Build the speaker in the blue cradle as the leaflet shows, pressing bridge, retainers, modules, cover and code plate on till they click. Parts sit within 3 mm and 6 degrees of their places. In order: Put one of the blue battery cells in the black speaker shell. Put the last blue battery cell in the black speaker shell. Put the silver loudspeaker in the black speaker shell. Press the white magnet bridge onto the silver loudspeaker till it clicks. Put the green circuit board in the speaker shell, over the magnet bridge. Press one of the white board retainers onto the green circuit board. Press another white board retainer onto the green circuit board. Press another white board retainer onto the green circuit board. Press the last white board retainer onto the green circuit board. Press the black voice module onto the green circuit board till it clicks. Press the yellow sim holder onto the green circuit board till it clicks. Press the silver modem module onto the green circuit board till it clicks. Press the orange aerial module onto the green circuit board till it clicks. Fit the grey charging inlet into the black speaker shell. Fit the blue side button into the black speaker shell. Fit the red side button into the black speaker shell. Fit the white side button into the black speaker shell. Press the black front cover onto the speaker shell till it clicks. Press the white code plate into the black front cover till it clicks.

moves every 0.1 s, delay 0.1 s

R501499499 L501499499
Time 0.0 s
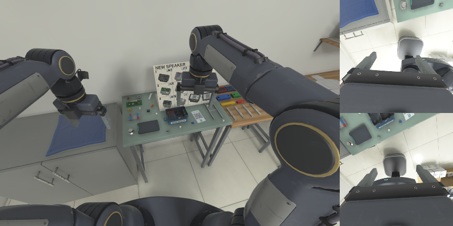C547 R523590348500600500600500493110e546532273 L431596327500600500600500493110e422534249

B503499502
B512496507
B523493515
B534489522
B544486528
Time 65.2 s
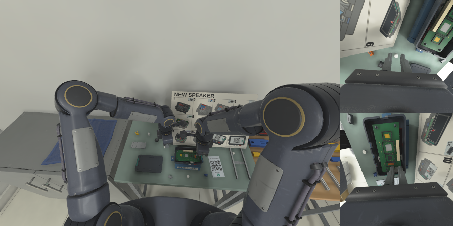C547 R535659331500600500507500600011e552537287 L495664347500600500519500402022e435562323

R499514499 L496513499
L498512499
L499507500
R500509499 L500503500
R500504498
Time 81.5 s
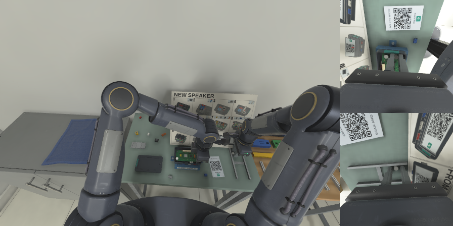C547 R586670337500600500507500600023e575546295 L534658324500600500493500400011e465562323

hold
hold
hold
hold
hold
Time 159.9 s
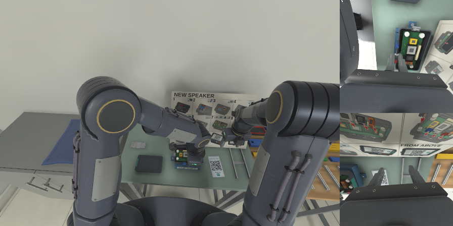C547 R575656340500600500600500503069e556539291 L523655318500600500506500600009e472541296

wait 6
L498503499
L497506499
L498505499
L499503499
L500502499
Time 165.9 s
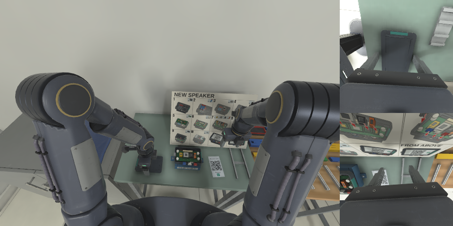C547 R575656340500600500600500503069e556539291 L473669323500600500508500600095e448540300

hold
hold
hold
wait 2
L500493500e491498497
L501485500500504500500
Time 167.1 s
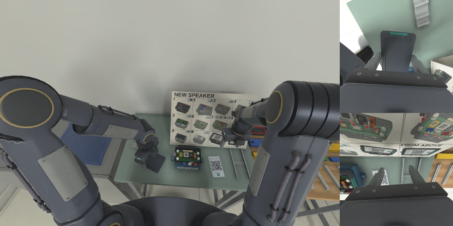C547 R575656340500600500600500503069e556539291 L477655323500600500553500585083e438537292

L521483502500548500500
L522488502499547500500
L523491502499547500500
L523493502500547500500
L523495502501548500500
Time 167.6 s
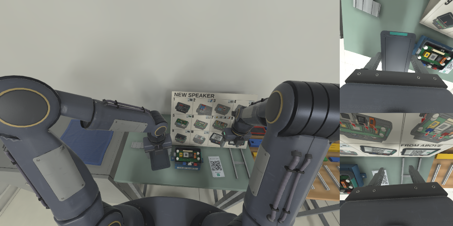C547 R575656340500600500600500503069e556539291 L488648325500600500599500510083e437538294

L523497502500547500500
L525497502500548499500e505512522
L525498502500547499500e505513523
L526499502500547500500e509514523
L527501502500547500500
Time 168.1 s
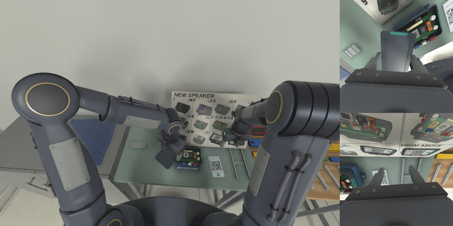C547 R575657340500600500600500503069e556539291 L502647326500600500570500429083e440543304

L529502502500546500500
L528503503500541499500
L527504503501535499500
L525507502501525500500
L521509501500514500500
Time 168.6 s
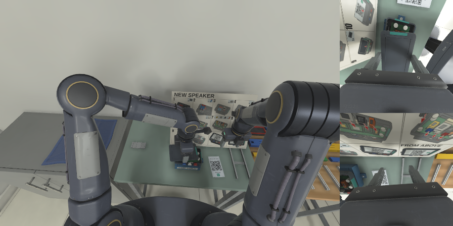C547 R575657340500600500600500503069e556539291 L517648328500600500502500400083e448552315

L513509501
L505508500
L501506499501500500500
L500504499
hold
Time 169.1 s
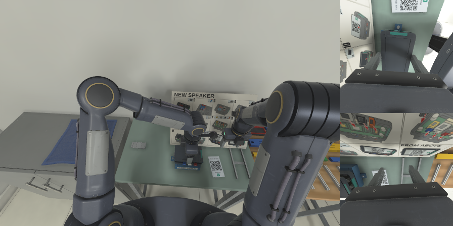C547 R575657340500600500600500503069e556539291 L522653328500600500493500400083e454556319

L499500499
hold
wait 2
L500503499
L499507499500501500500
L499508499
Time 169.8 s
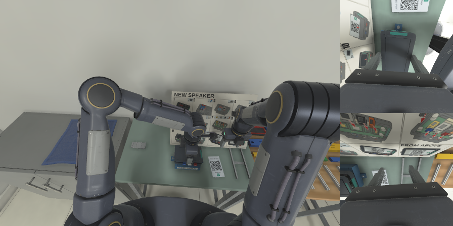C547 R575657340500600500600500503069e556539291 L522654329500600500493500400083e455556320

L499507499
hold
hold
L499505499500500500500
L499508499
L499511499
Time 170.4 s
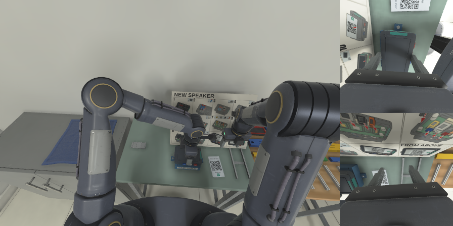C547 R575657340500600500600500503069e556539291 L522657329500600500493500400083e456557321

L499514499
L499514499
hold
L499509499
L499504499
L499498499e497502502
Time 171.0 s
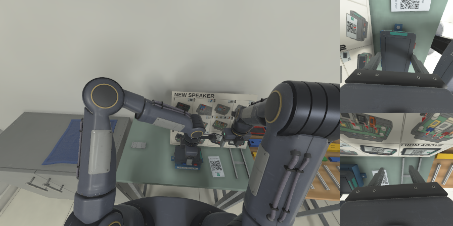C547 R575657341500600500600500503069e556540292 L522657329500600500493500400083e456557321

L499493499
L499492499
hold
hold
hold
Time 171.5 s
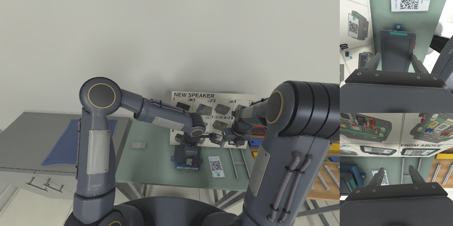C547 R575656340500600500600500503069e556539291 L522655329500600500493500400083e455557321

L500502499
L500504499500500500510
L499503499500500500507
L499501499
hold
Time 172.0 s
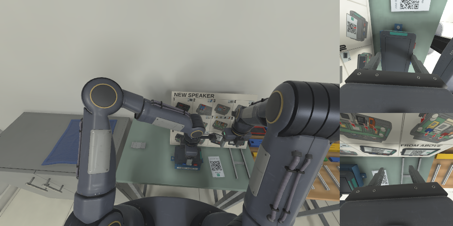C547 R575656340500600500600500503069e556539291 L522657329500600500493500400083e455558321

hold
hold
hold
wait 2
R495498495 L499493499
R490498489 L496486499500500500520
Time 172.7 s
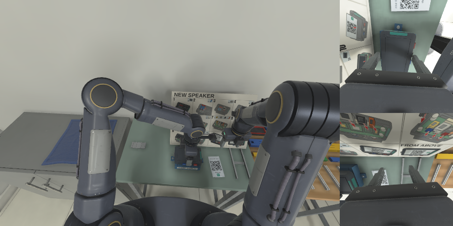C547 R575657340500600500600500503069e556539291 L522657329500600500493500400090e455558321

R482500479 L482483501
R475504473 L467485503
R472508471 L451487505
R475511473 L440491506
R481511478 L438494506
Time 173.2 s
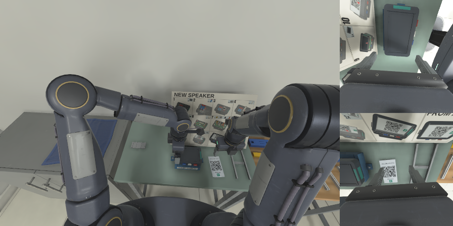C547 R564659328500600500600500503069e553536285 L505649331500600500493500400110e442552315

R486510484 L439496505e456492472
R492508490 L447499504
R495505493 L454501504
R497503496 L466501503
R498502497 L477502502
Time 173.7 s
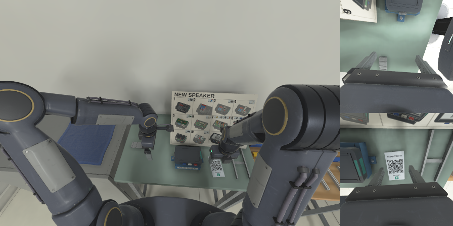C547 R559663322500600500600500503069e550536285 L477648334500600500493500400110e421547301

L485502502
L490501501
L494500500
L496500499
hold
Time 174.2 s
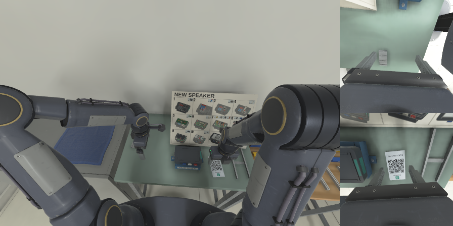C547 R558664321500600500600500503069e550536285 L470649335500600500493500400110e418546297

hold
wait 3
L501499499
hold
L501500499
hold
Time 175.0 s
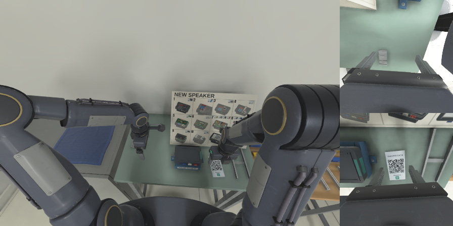C547 R558664321500600500600500503069e550536285 L470649335500600500493500400110e418546297

hold
R500503498 L500499499
R500507497
R500512496
R500515496
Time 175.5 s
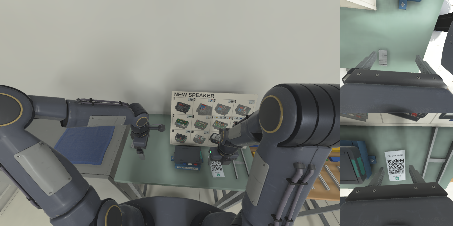C547 R558666321500600500600500503069e550537286 L470649335500600500493500400110e418546297

R500512497
R500507498
R500503499
hold
hold
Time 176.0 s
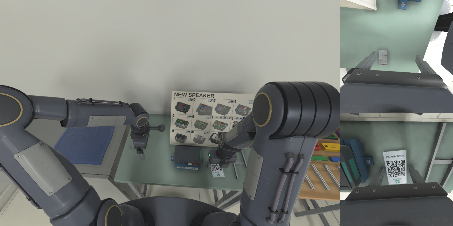C547 R558671320500600500600500503069e550539292 L470649335500600500493500400110e418546297

R500499499500500500478
hold
R501500499
hold
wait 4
R500493499
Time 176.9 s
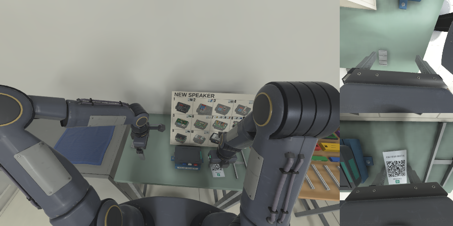C547 R558671320500600500600500503057e551539292 L470649335500600500493500400110e418546297

R499485499500497500500
R497472500500487500500e501486473
R494462501500475500500e506483463
R486460503500465500500e511485461
R478465504500459500500e513491470
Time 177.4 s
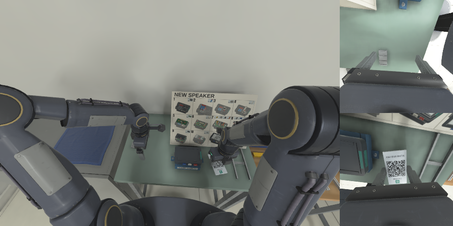C547 R557660320500600500597500523057e552534280 L470649335500600500493500400110e418546297

R471473506500456500500e508496483
R465482508500455500500
R460491509500456500500
R460497509500459500500
R461501508500465501500
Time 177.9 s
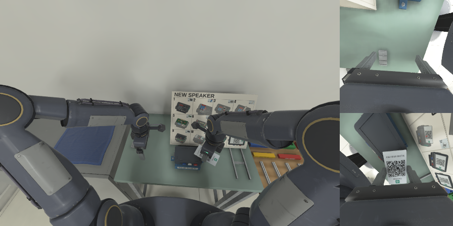C547 R540647325500600500550500587057e554532273 L470649335500600500493500400110e418546297

R464505508500471501500
R472509506500482501500
R481510503500492500500
R491509501501498500500
R496507500
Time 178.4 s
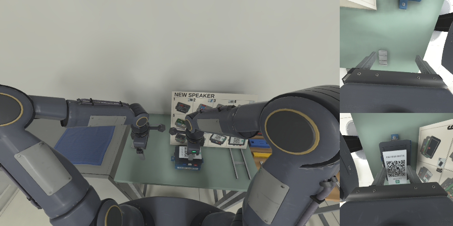C547 R523651328500600499507501600057e547534281 L470649335500600500493500400110e418546297

R499505499500500501500
R501503499
R501501499
hold
hold
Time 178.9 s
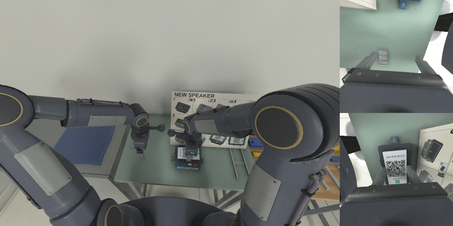C547 R522653329500600500507500600057e545535283 L470649335500600500493500400110e418546297

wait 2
R501502499
R501504499
R500504499
R500503499
hold
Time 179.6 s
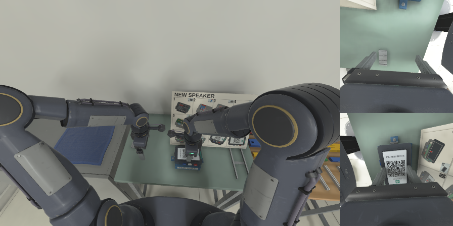C547 R522655329500600500507500600057e545536284 L470649335500600500493500400110e418546297

hold
R501501499500501500510
R501501499500501500507
hold
hold
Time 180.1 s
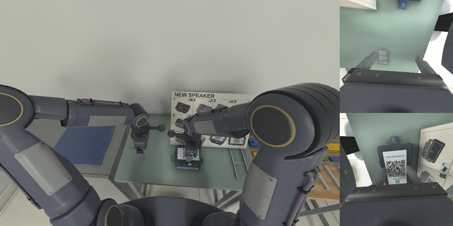C547 R522655329500600500508500600057e545536284 L470649335500600500493500400110e418546297

hold
hold
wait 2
R500496499
R500492499500500500472
hold
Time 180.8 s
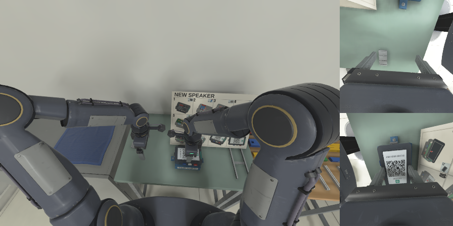C547 R522654329500600500508500600064e545536284 L470649335500600500493500400110e418546297

R501497499
R501499499
hold
hold
hold
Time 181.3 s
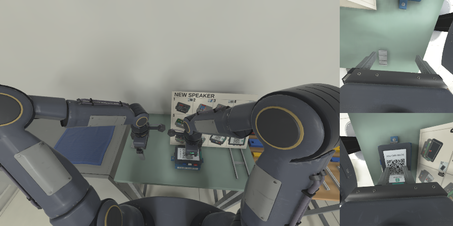C547 R522653329500600500508500600036e545535283 L470649335500600500493500400110e418546297

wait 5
R500500499
R500502499
R500503499
R501503499
R501502499
R500501499
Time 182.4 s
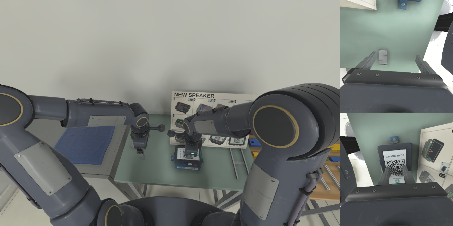C547 R522655329500600500508500600036e545536284 L470649335500600500493500400110e418546297

hold
hold
R500505499e494502502
R500509499
R501512499
R501515499
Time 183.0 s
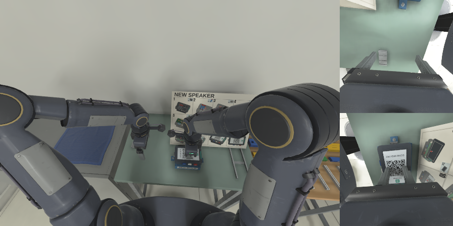C547 R522655329500600500508500600036e544536284 L470649335500600500493500400110e418546297

hold
hold
R501511499
R501507499
R501504499
R500501499
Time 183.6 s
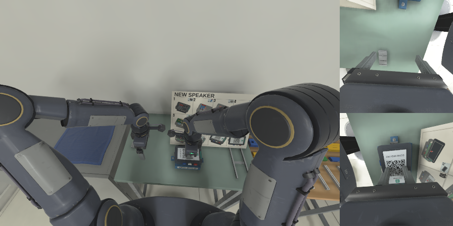C547 R522655329500600500508500600036e544536284 L470649335500600500493500400110e418546297

hold
hold
hold
hold
R502495499
R506489499500500500540
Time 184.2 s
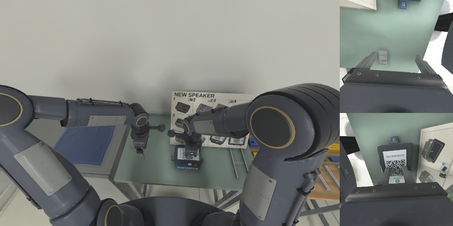C547 R522654329500600500508500600036e544536283 L470649335500600500493500400110e418546297

R520486499500500500540
R536487498500500500540
R551490498500500500540
R560493498500500500540
R563495498500500500540
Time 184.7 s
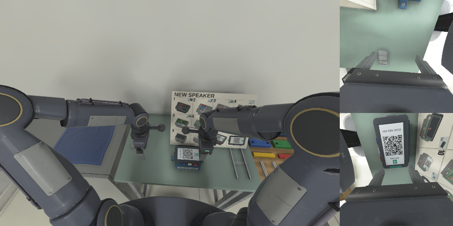C547 R540648328500600500507500600074e555533278 L470649335500600500493500400110e418546297

R560497498500500500534e523499489
R552499497
R542501498
R533502499
R524502499
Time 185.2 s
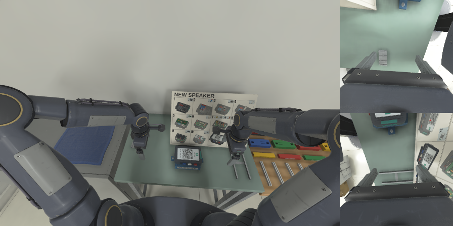C547 R568648328499600500508500600110e568533272 L470649335500600500493500400110e418546297

R515502499
R509501499
R505500499
R503500499
hold
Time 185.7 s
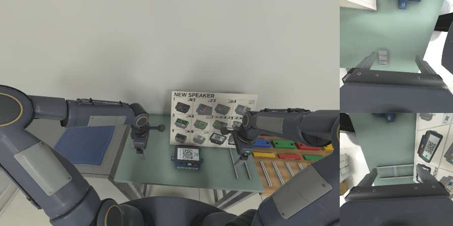C547 R574649327499600500507500600110e570534273 L470649335500600500493500400110e418546297

hold
hold
hold
hold
hold
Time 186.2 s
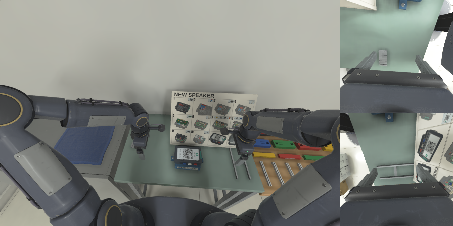C547 R575649327500600500507500600110e570534273 L470649335500600500493500400110e418546297

hold
hold
hold
hold
hold
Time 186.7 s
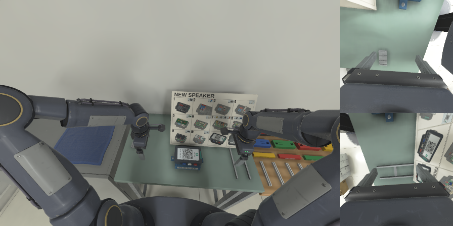C547 R575649327500600500507500600110e570534273 L470649335500600500493500400110e418546297

done
